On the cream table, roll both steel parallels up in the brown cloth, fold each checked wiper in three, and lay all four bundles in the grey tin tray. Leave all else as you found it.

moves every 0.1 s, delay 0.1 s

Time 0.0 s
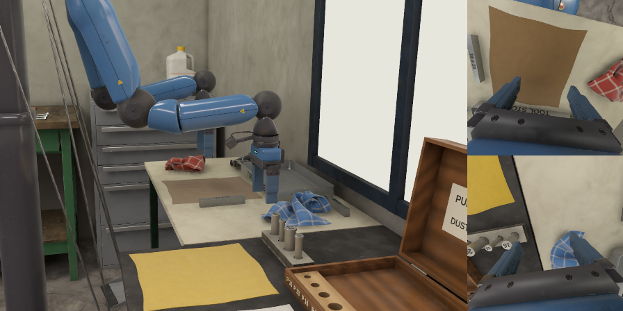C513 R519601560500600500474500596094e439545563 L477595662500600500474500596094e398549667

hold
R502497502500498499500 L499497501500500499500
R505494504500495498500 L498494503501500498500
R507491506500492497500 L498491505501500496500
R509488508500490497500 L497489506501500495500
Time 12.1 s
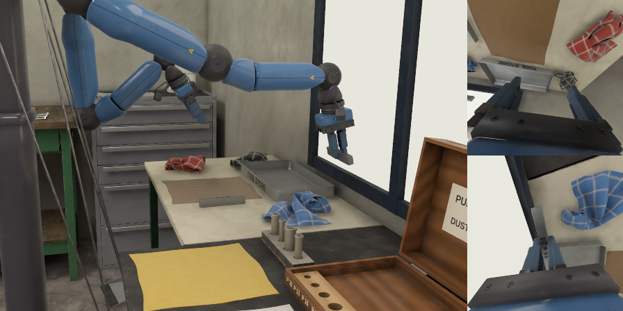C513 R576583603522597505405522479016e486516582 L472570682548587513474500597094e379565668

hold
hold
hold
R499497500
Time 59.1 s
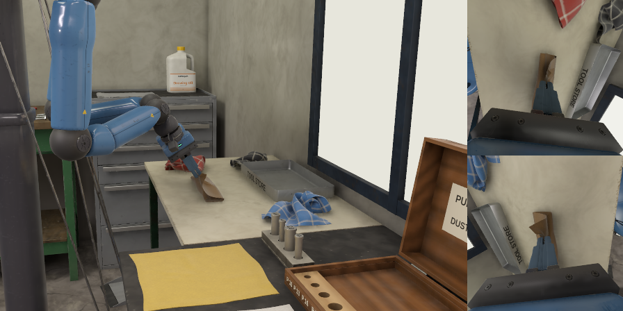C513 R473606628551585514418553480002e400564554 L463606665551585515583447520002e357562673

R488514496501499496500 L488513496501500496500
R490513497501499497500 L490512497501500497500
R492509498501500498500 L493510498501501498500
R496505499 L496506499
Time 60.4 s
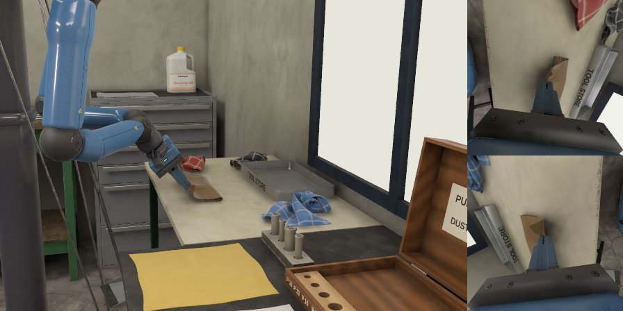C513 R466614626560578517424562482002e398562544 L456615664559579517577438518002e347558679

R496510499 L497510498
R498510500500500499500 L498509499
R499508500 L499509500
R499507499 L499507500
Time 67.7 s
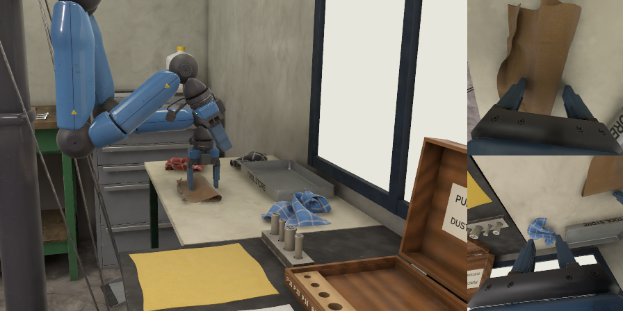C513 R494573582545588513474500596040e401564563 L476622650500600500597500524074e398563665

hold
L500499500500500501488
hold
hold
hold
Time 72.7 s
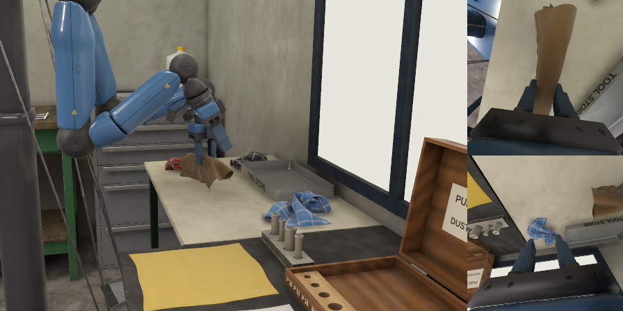C513 R494573582545588512474500596040e401564563 L478601652503600500586498551034e400562665

L504492504500482498500
L504493504500482498500
L504493504500483498500
L504494503500484498500
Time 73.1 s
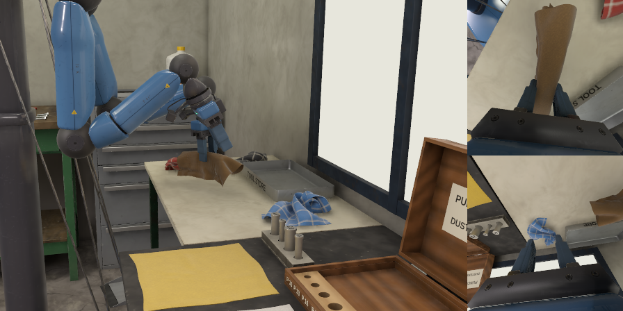C513 R494573582545588512474500596040e401564563 L481599654506600501566496575034e401562665

L503495503499485499500
L503496503499485499500
L503496503499484499500
L503497503499484499500
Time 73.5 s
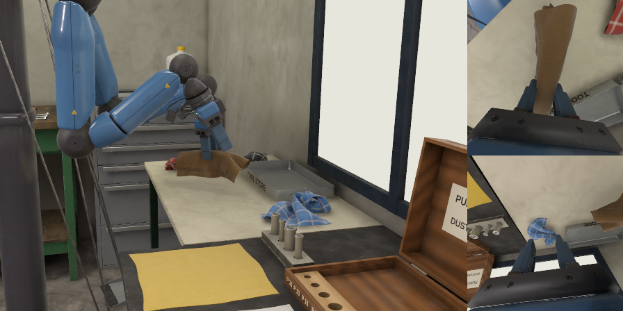C513 R494573582545588512474500596040e401564563 L482598655507600501549496587034e402562665

L503496503499484498500
L504496503498484498500
L504496503498484499500
L504496503499483499500
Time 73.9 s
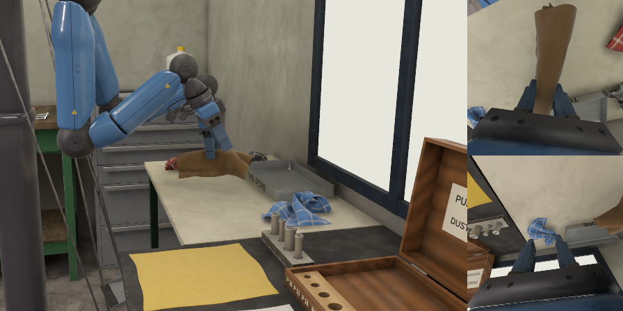C513 R494573582545588512474500596040e401564563 L484597657509600501523497597034e403561665

L504496503499483498500
L504496503499484498500
L503496503498484499500
L504496502498483499500
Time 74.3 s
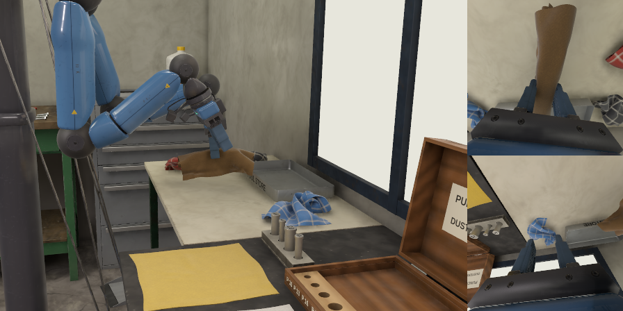C513 R494573582545588512474500596040e401564563 L486597658510599501500499600034e404561666

L504496502499483498500
L504496503499483498500
L504497503498484499500
L504497503499484499500
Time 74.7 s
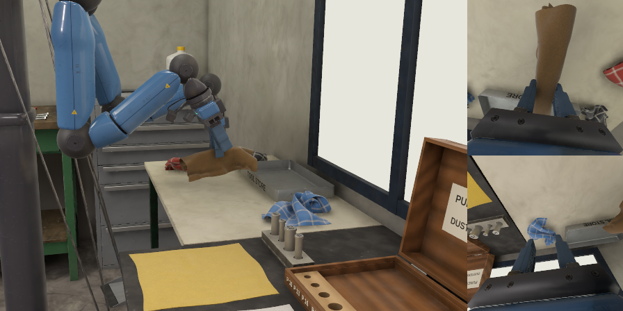C513 R494573582545588512474500596040e401564563 L489597659512599502471502596034e405561666

L504496503499483498500
L504496503499483498500
L504496504499484499500
L505496503498484499500
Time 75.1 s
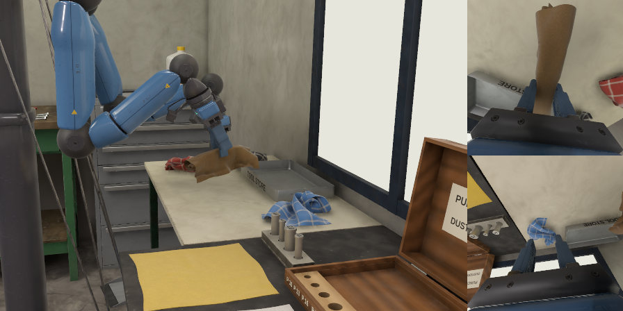C513 R494573582545588512474500596040e401564563 L491597661513599503447504585034e406560666

L505497503498484498500
L505497503499484498500
L505497503498484499500
L506497503498484499500
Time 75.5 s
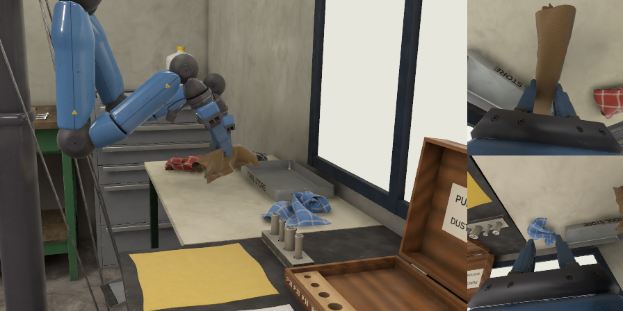C513 R494573582545588512474500596040e401564563 L493597662514599504428507569034e408560666

L506497503498483498500
L507497503498482498500
L507497503497482498500
L508497504497482498500
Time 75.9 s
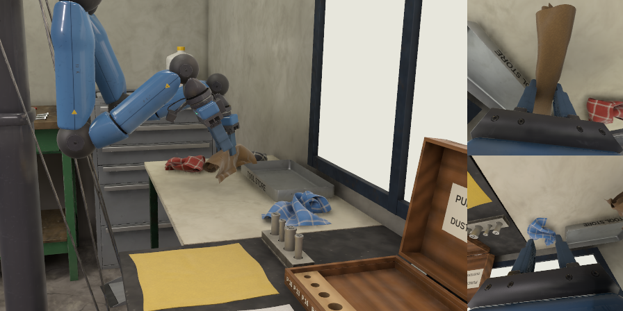C513 R494573582545588512474500596040e401564563 L496597664515599504414511550034e410559666

L508497504498481498500
L508497504498482499500
L507497503497483499500
L507497503498483498500
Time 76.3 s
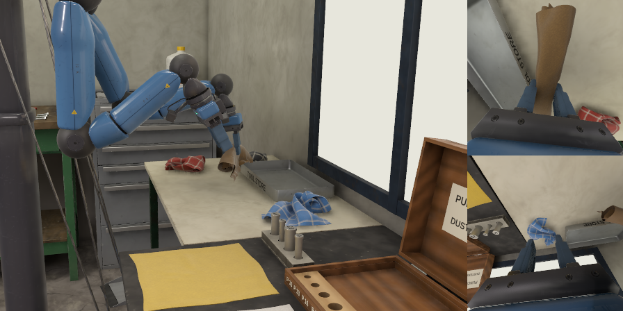C513 R494573582545588512474500596040e401564563 L500597665515599504403514520034e414558667

L507497503498484498500
L507497503498485498500
L506497503498486499500
L505497502498488499500
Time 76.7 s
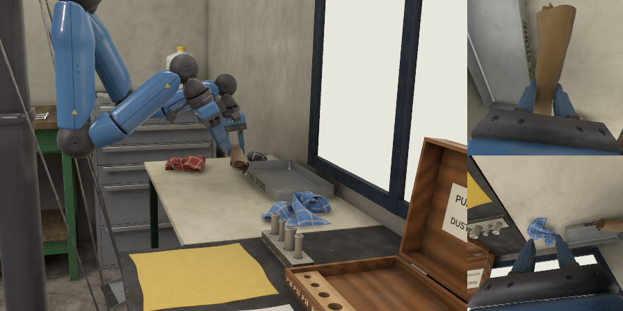C513 R494573582545588512474500596040e401564563 L504597667517599504402517495034e416557667

L505497502499489499500
L503497502499491499500
L502496501499493499500
hold
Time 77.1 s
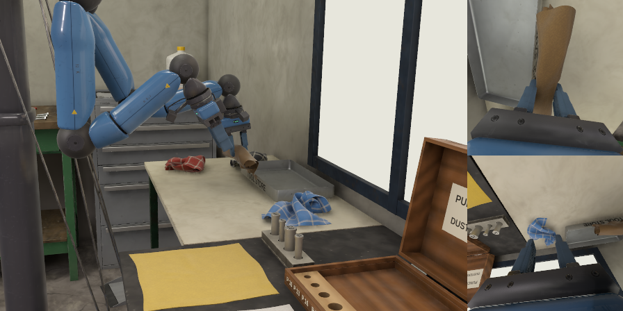C513 R494573582545588512474500596040e401564563 L506597668516599505404517478034e418556667

L500497500
hold
hold
hold
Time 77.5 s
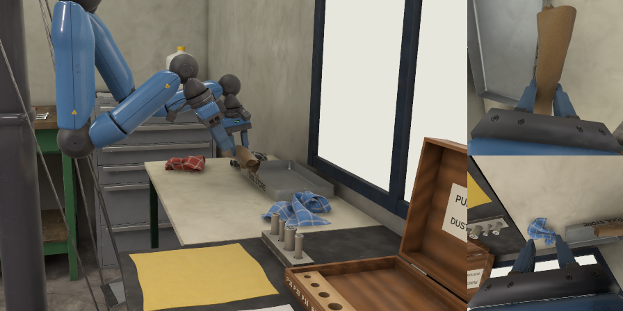C513 R494573582545588512474500596040e401564563 L507597668517599505405517475034e419555667

hold
L498496499
hold
hold
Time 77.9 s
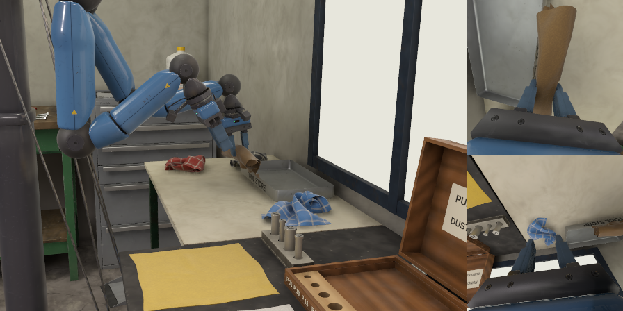C513 R494573582545588512474500596040e401564563 L507597668517599505405517475034e418556667

hold
hold
B501500500
B503500500
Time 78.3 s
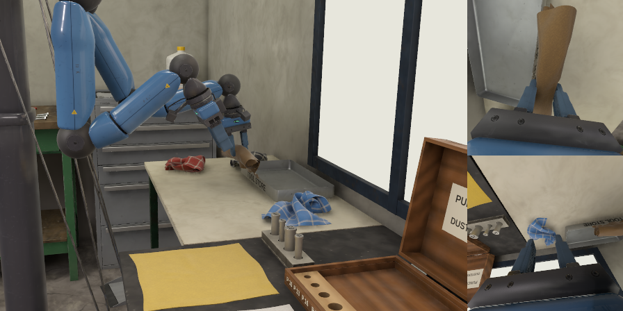C513 R494573582545588512474500596040e401564563 L507597668517599505405517475034e418556667

B504500500
B505500500
B507500500
B508500500
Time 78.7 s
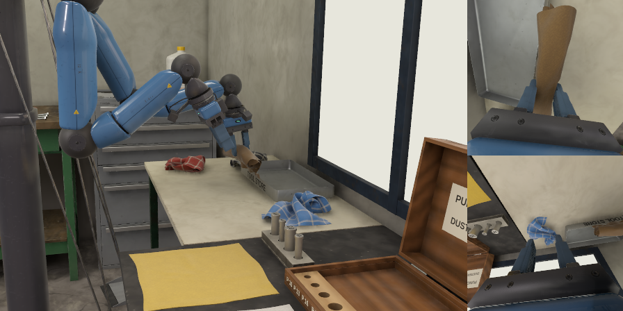C513 R496573582545588512474500596040e403564564 L508597668517599505405517475034e420556668

B509500500
B509500500
B510500500
B510500500
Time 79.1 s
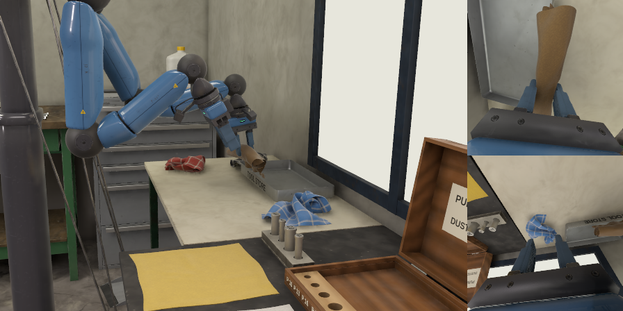C513 R500573583545588512474500596040e407564565 L512597669517599505405517475034e424556669

B510500500
B509500500
B508500500
B507500500
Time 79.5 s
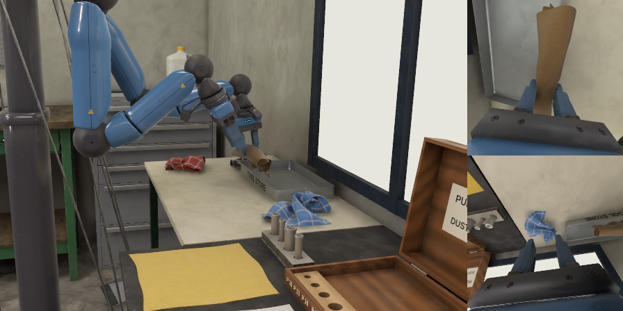C513 R504573584545588512474500596040e411564566 L516597671517599505405517475034e428556670

B507500500
B505500500
B504500500
hold
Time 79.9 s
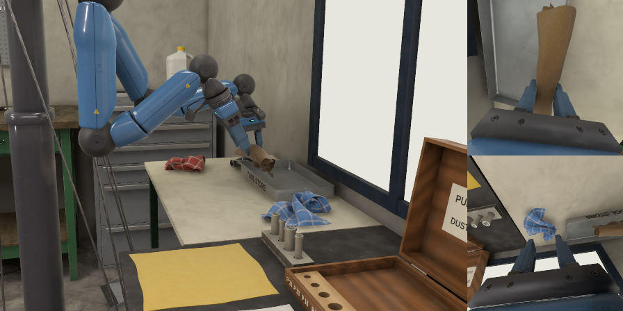C513 R507573585545588512474500596040e414564567 L519597671517599505405517475034e431556671

hold
B501500500
B503500500
B504500500
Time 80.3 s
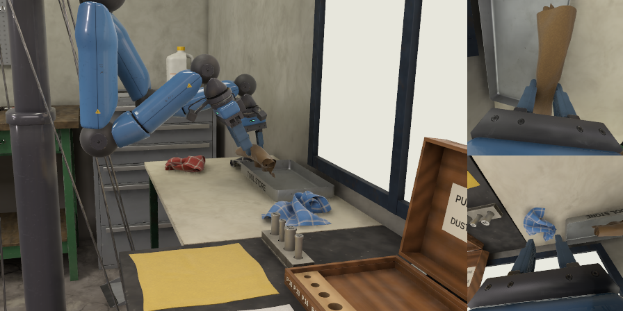C513 R507573585545588512474500596040e414564567 L520597672517599505405517475034e431556671

B506500500
L500497500 B507500500
B508500500
B509500500
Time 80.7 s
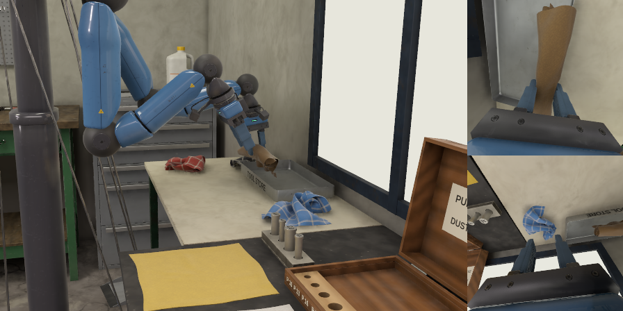C513 R510573586545588512474500596040e417564567 L522597672517599505405517475034e434556671

B510500500
B510500500
B510500500
B510500500
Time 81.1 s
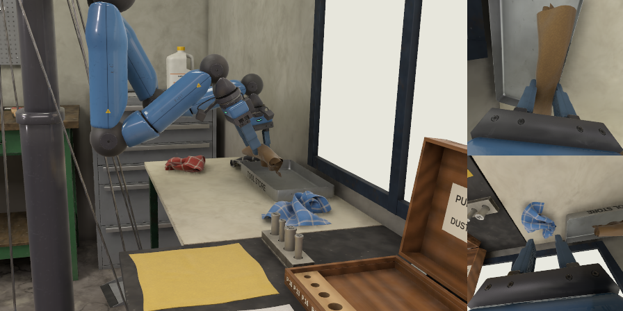C513 R514573587545588512474500596040e421564569 L526597673517599505405517475034e438556673

B509500500
B508500500
B507500500
B506500500
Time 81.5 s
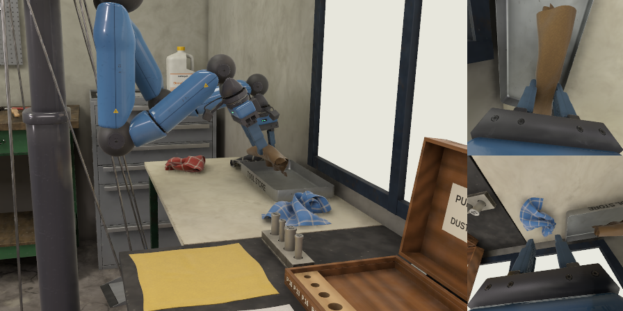C513 R518573588545588512474500596040e425564570 L530597674516599505405517475034e442556674

B505500500
B504500500
B503500500
hold
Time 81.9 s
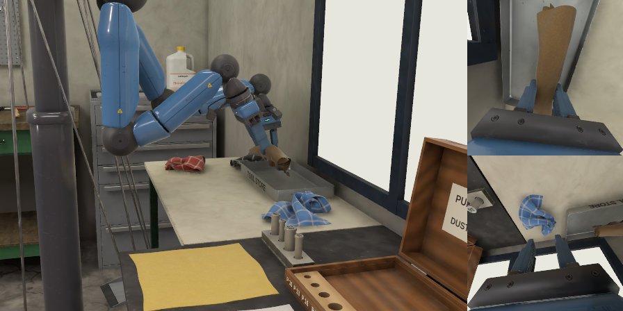C513 R520573589545588512474500596040e427564570 L532597675517599505405517475034e444556674

B502500500
B503500500
hold
hold
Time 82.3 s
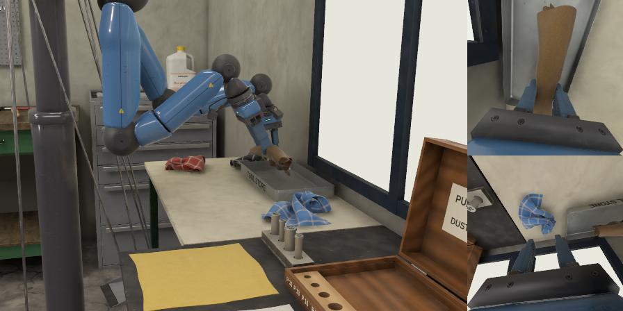C513 R521573589545588512474500596040e428564570 L533597675517598505405517475034e445556674

hold
hold
hold
hold
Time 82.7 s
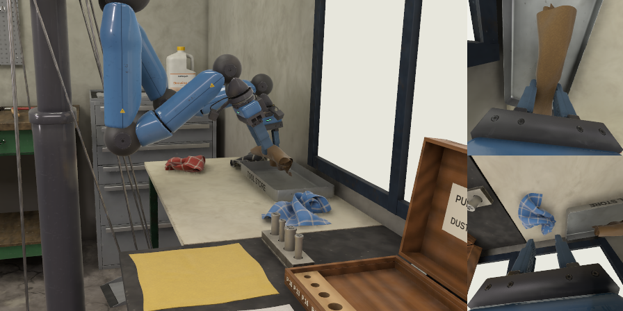C513 R521573589545588512474500596040e428564571 L534597675516599505405517475034e445556675

hold
hold
hold
hold
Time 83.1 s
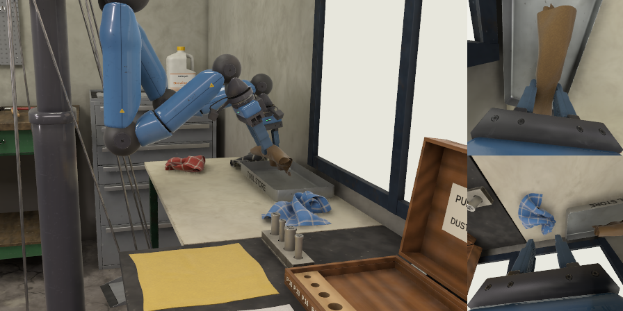C513 R521573589545588512474500596040e428564571 L533597675517599505405517475034e445556675

hold
L499503499
L500510498
L500515498
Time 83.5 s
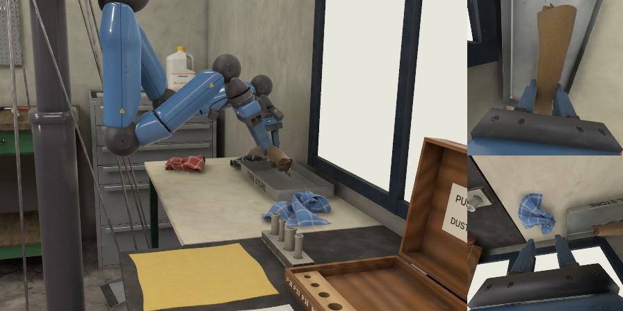C513 R521573589545588512474500596040e428564571 L533599675517598505405517475034e445556674

L501516498
L501515498
L502511499500499499500
L504508501
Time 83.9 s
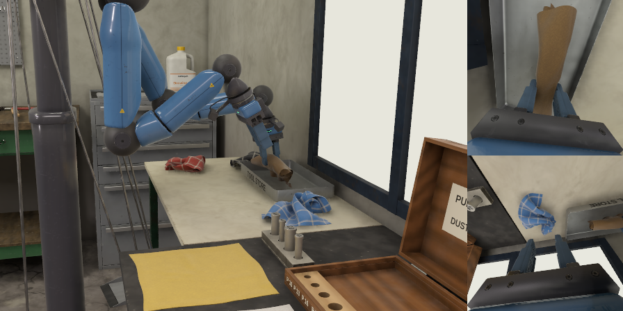C513 R521573589545588512474500596040e428564571 L534607674517598505405517474034e444556674

L507505502500500499500
L510504502
L512503503500500499500
L513503504
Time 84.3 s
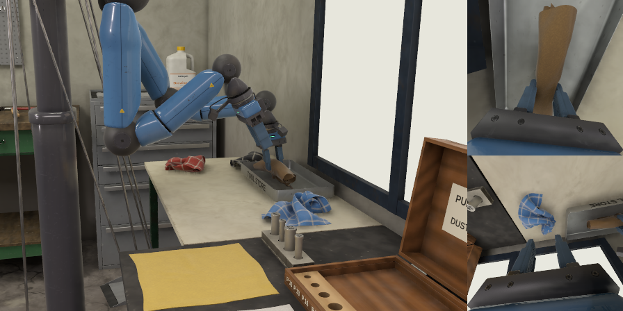C513 R521573589545588512474500596040e428564571 L537611675517598505405518474034e447555674

L512503504501500499500
L511503503
L510504503
L511504503
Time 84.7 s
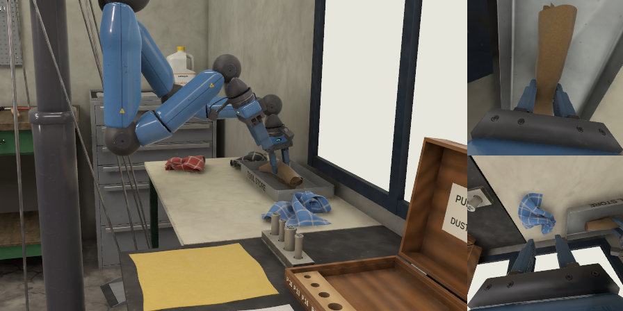C513 R521573589545588512474500596040e428564571 L543614677518598505405519474034e452552675

L510504503
L510503503
L509502503
L509500502
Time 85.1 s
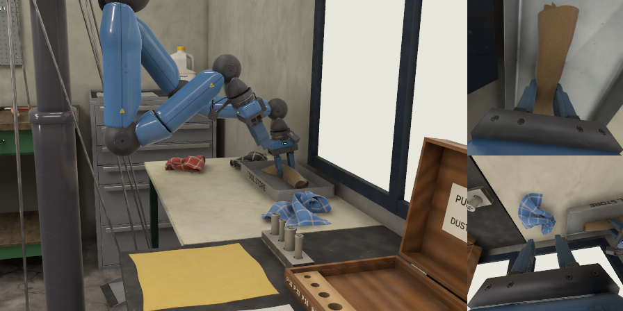C513 R521573589545588512474500596040e428564571 L549618678518598505405519474034e458548675

L509500502
L509500503
L508499503
L507499502
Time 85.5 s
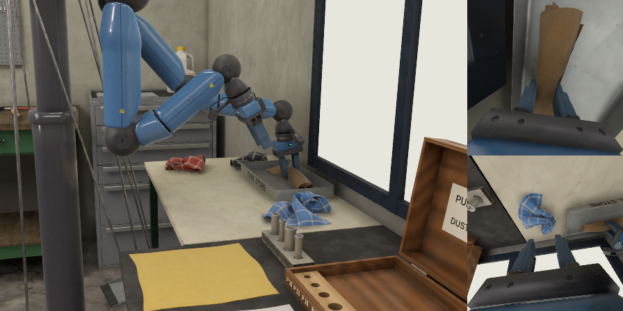C513 R521573589545588512474500596040e428564571 L553619679518598505405519474034e463544676

L505500502
L503499501
hold
hold
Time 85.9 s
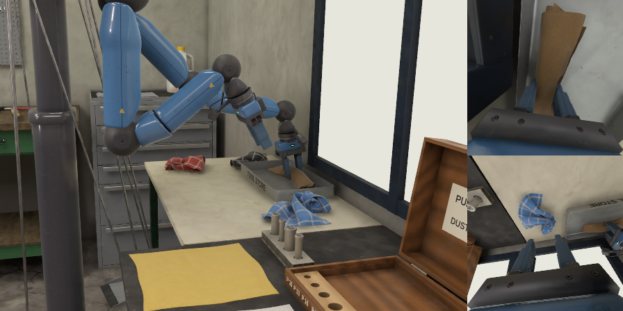C513 R521573589545588512474500596040e428564571 L555619680518598506405519474034e467541676

L500499500499500500500
L502500500498500501500
L503501501498501502500
L504501501498501503500
L503502501
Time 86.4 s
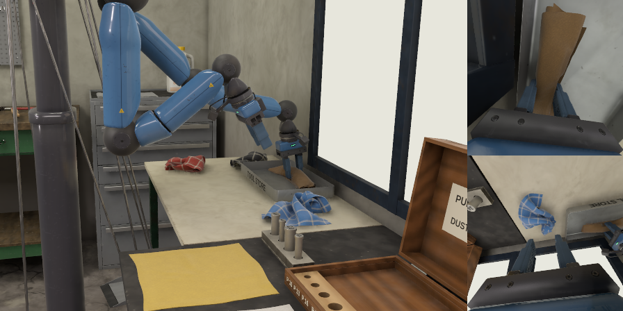C513 R521573589545588513474500596040e428564571 L556620680516599504405516474034e470538677

L502504501
L500498500
hold
hold
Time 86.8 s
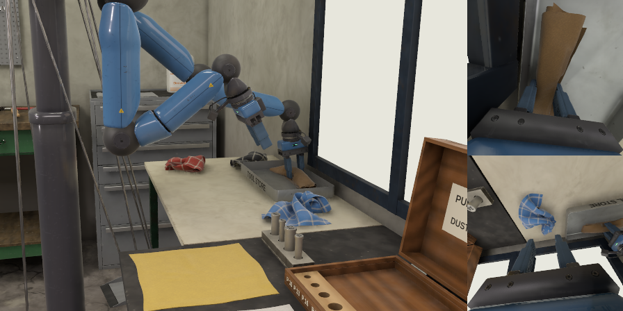C513 R521573589545588513474500596040e428564571 L556619680514599503404514474034e472535677

hold
hold
hold
L500498500500500500510
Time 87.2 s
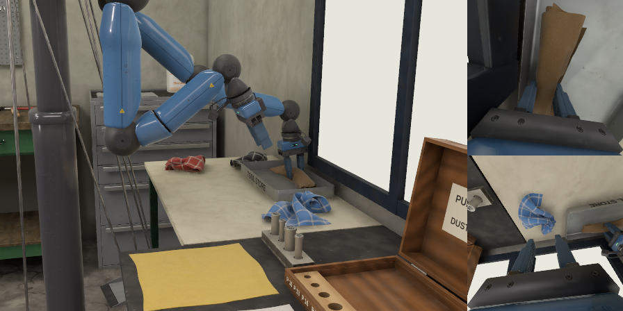C513 R521573589545588512474500596040e428564571 L556620680514599503404514474034e472536677

L501500500
hold
L500500500
hold
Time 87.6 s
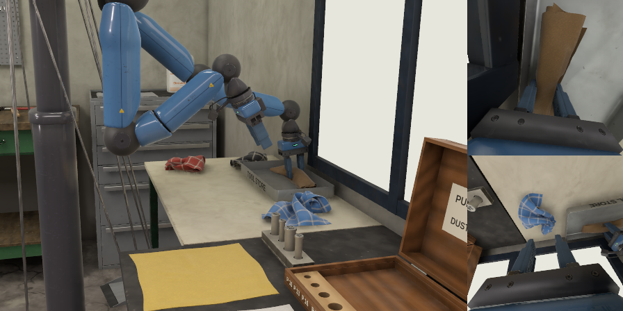C513 R521573589545588513474500596040e428564571 L556620680514599503404514474034e473535677

hold
hold
hold
hold
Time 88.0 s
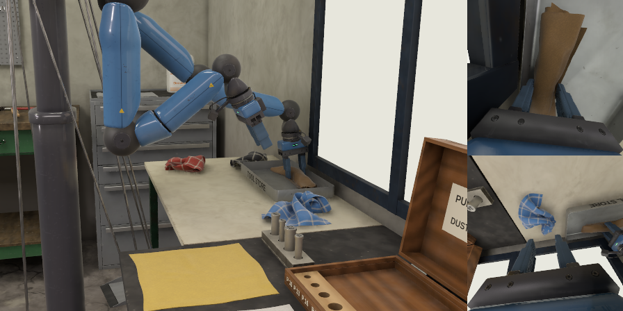C513 R521573589545588513474500596040e428564571 L557620680514599503404515474044e472535677

L500499500
L499496500
L499491500
L498487500
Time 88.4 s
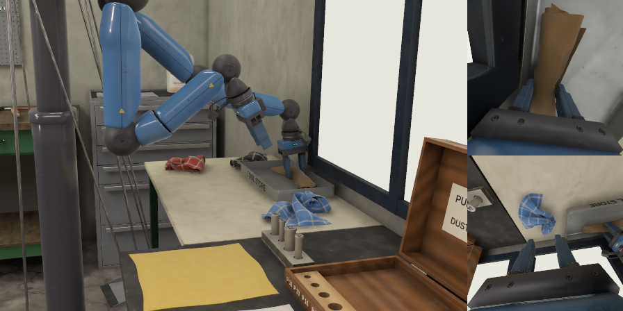C513 R521573589545588513474500596040e428564571 L556618680514599503404514474044e472536677

L498484499
L498484499501499499500
L497484499501500499500
L493484498501502500500
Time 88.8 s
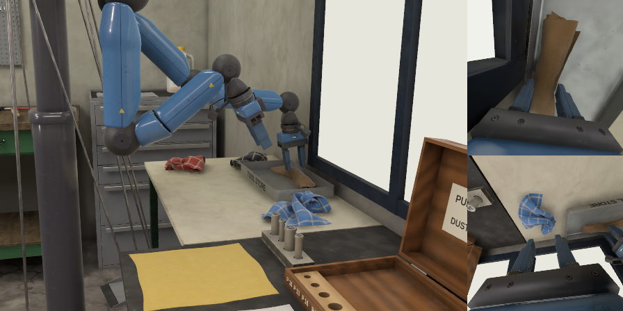C513 R521573589545588513474500596040e428564571 L556612680515599504405516474044e468539677

L490484497501505500500
L484484495502509500500
L479483494502513500500
L476483493502515501500
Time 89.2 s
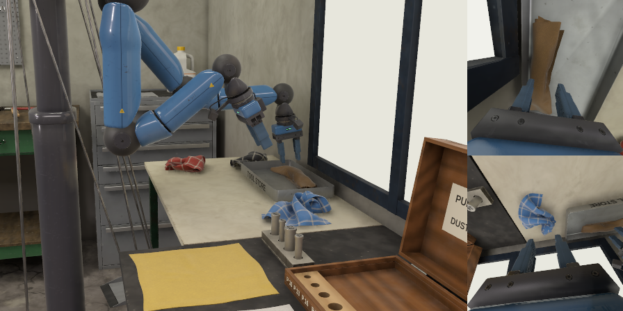C513 R521573589545588513474500596040e428564571 L550604678516599504403516485044e462545676

L476485493503515501500
L479488494503513500500
L485491495502509500500
L492495497501505501500
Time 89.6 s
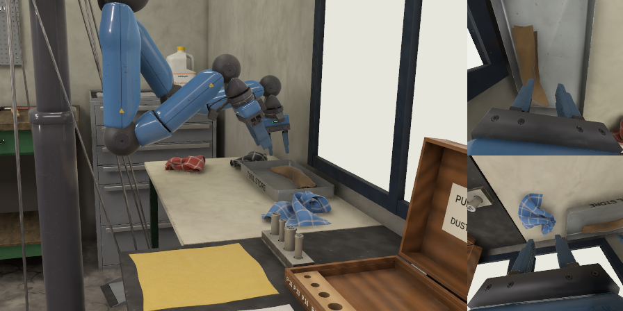C513 R521573589545588513474500596040e428564571 L540598676517598505402517506044e452552675

hold
hold
hold
hold
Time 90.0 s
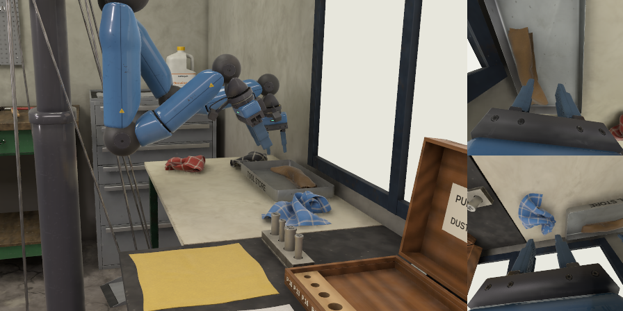C513 R521573589545588513474500596040e428564571 L539597675516599505402516509044e450553674

hold
L500500500
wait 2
R502501499500500500490 L499500499500503500486
R504502499500500501500 L497499497501506500500
R505502499499500502500 L495498496501508500500
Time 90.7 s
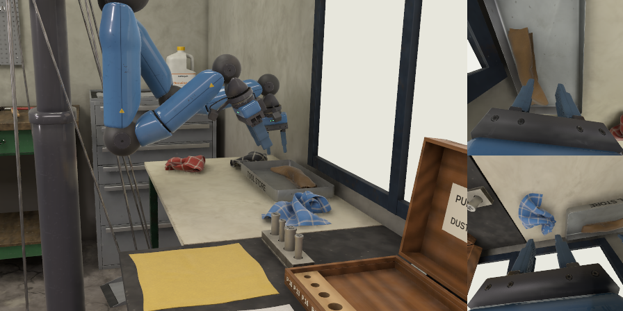C513 R521573589545588512474500596040e428564571 L539597675516599505402516510044e450553674

R505502498499499502500 L495497496502509500500
R506503498 L495497496502510500500
R507503498499500502500 L494497495502511501500
R507503498499500502500 L493498494502512501500
